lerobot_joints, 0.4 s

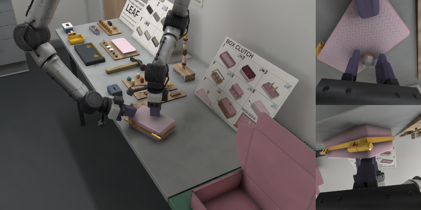R joints -22 32 -36 87 113 -37 -122, 169 -129 72, 19 89 -42, -98 21 -1, 0. L joints -14 -6 -42 89 -13 -82 97, 205 -42 74, 0 0 -100, -82 57 0, 34. Torso joints 648. Base. Camera 1148 -534 871, -72 38 -59, 47 89 1
{"right_j1.pos": -21.6, "right_j2.pos": 32.0, "right_j3.pos": -35.7, "right_j4.pos": 87.0, "right_j5.pos": 113.2, "right_j6.pos": -37.1, "right_j7.pos": -122.4, "right_grip.pos": 0, "left_j1.pos": -14.0, "left_j2.pos": -5.6, "left_j3.pos": -41.6, "left_j4.pos": 89.0, "left_j5.pos": -13.3, "left_j6.pos": -82.4, "left_j7.pos": 97.3, "left_grip.pos": 37, "t1.pos": 648.2, "forward.pos": 0.0, "left.pos": 0.0, "turn_left.pos": 0.0}

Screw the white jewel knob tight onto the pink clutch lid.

{"right_j1.pos": -21.4, "right_j2.pos": 31.9, "right_j3.pos": -36.1, "right_j4.pos": 86.5, "right_j5.pos": 112.6, "right_j6.pos": -36.6, "right_j7.pos": -122.1, "right_grip.pos": 0, "left_j1.pos": -14.2, "left_j2.pos": -5.4, "left_j3.pos": -41.6, "left_j4.pos": 89.4, "left_j5.pos": -13.2, "left_j6.pos": -82.1, "left_j7.pos": 97.3, "left_grip.pos": 17, "t1.pos": 647.6, "forward.pos": 0.0, "left.pos": 0.0, "turn_left.pos": 0.0}
